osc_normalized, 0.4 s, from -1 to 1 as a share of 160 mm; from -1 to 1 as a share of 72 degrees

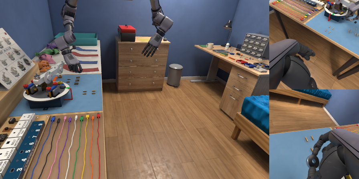R 212 -300 110, -8 4 -100, 80 60 -4, 14, tips 15 25 109, 23 65 110, 5 44 66, -12 42 59, -28 39 53. L 180 211 269, -53 -26 -81, -77 55 32, 96, tips 15 12 123, 26 -105 124, 5 -106 125, -16 -106 122, -40 -102 103. Base. Camera 1364 -141 568, -86 20 -46, 20 98 5

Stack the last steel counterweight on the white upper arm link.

[0.394, -0.225, 0.343, 0.021, 0.046, -0.080, 1.00, 0.000, 0.000, 0.000, 0.000, 0.000, 0.000, 0.000, 0.000, 0.000, 0.000, 0.000, 0.000, 0.000, 0.000, 0.000, 0.000, 0.000, 0.000, 0.000, 0.000, 0.000, -1.00, 0.000, 0.000, 0.000, 0.000, 0.000, 0.000, 0.000, 0.000, 0.000, 0.000, 0.000, 0.000, 0.000, 0.000, 0.000, 0.000, 0.000, 0.000]
